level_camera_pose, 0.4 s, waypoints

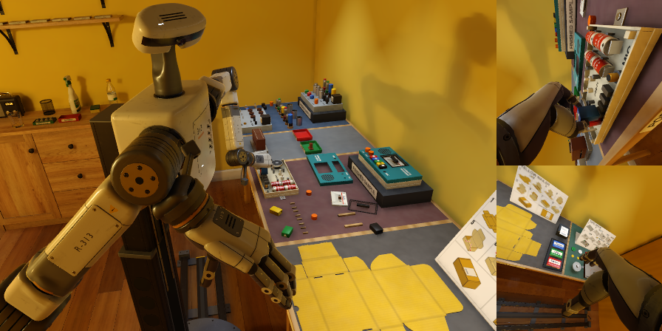R -23 400 377, 0 100 0, 99 0 -15, 96, tips 15 -12 123, 21 106 124, 4 106 125, -13 107 122, -28 104 102. L 34 823 1478, 6 64 76, -100 9 -1, 15, tips 16 -26 124, 15 -67 125, 7 -45 63, -10 -43 56, -22 -42 51. Base. Camera 891, -2 48 88, 100 5 0
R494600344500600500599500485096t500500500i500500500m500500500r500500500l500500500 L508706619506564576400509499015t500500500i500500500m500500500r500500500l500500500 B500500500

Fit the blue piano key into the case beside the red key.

L508708620505564577400509499000t500492499i501507499
